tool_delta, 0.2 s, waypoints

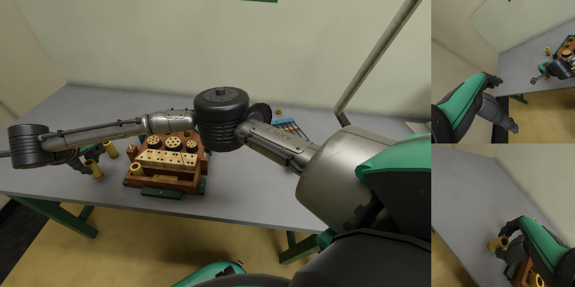R -344 430 290, -2 100 -1, -23 1 97, 24, tips 15 28 124, 24 67 125, 6 67 126, -10 43 57, -22 42 52. L -464 108 90, 0 100 0, 32 0 -95, 96, tips 15 12 123, 21 -106 124, 4 -106 125, -13 -107 122, -28 -104 102. Base. Head -28 43. Camera 505, 3 74 67, 100 -4 0

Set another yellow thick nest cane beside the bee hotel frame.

R500500500500500500485t501507499i499495499m500499500r500500500l500499500 L501500500500500499500 B500499500
